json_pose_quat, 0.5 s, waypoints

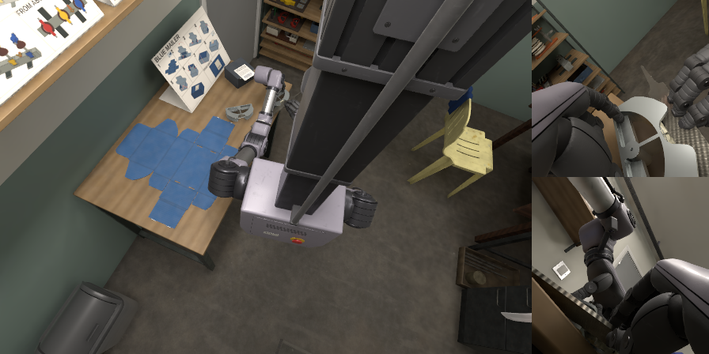R 659 69 838, 61 79 -7, -1 9 100, 0, tips 15 39 124, 21 53 125, 5 53 125, -11 55 122, -29 50 109. L 699 140 855, 1 0 -100, -87 49 -1, 55, tips 14 0 124, 25 -97 124, 5 -43 74, -11 -40 66, -27 -37 60. Base. Camera -300 98 1940, 43 -1 -90, 20 -97 10
{"right": {"position": [0.659, 0.069, 0.838], "rotation": [0.241, 0.210, 0.699, 0.640], "gripper": 0.000, "thumb": [0.015, 0.039, 0.124], "index": [0.021, 0.053, 0.125], "middle": [0.005, 0.053, 0.125], "ring": [-0.011, 0.055, 0.122], "little": [-0.029, 0.050, 0.109]}, "left": {"position": [0.699, 0.140, 0.855], "rotation": [0.004, -0.504, 0.864, -0.005], "gripper": 0.055, "thumb": [0.014, 0.000, 0.124], "index": [0.025, -0.097, 0.124], "middle": [0.005, -0.043, 0.074], "ring": [-0.011, -0.040, 0.066], "little": [-0.027, -0.037, 0.060]}, "base": [0.000, 0.000, 0.000]}

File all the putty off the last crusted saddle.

{"right": {"position": [0.654, 0.075, 0.838], "rotation": [0.240, 0.211, 0.698, 0.640], "thumb": [0.021, 0.073, 0.106], "index": [0.019, 0.031, 0.114], "middle": [0.005, 0.042, 0.118], "ring": [-0.011, 0.052, 0.121]}, "left": {"position": [0.695, 0.141, 0.846], "rotation": [0.004, -0.501, 0.865, -0.009], "gripper": 0.082, "thumb": [0.016, 0.017, 0.120], "index": [0.027, -0.116, 0.119], "little": [-0.027, -0.038, 0.059]}}
